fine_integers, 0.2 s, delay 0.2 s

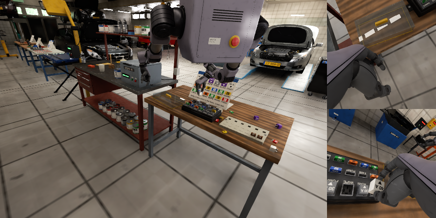R 504 -225 153, -1 2 -100, -16 99 2, 12, tips 15 27 124, 22 63 125, 5 45 62, -12 43 55, -28 40 51. L 599 260 218, -46 34 -82, -51 65 56, 24, tips 15 -20 124, 23 -73 125, 5 -44 74, -11 -40 66, -27 -38 59. Base. Camera -695 368 631, 87 -20 -46, -20 -98 4
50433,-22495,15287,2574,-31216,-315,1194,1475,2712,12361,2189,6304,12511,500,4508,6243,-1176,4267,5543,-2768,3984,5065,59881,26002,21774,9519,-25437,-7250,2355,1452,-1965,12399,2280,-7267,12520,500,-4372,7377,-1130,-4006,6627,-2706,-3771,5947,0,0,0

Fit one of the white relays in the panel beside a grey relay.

50366,-22601,15298,2572,-31214,-309,0,2060,5220,11556,1989,3903,11508,500,4481,6306,-1154,4186,5607,-2747,3991,5058,59818,25901,21715,9512,-25433,-7243,2362,1439,-1948,12399,2262,-7285,12523,500,-4352,7454,-1129,-3985,6677,-2705,-3768,5882,-1298,-6859,1819
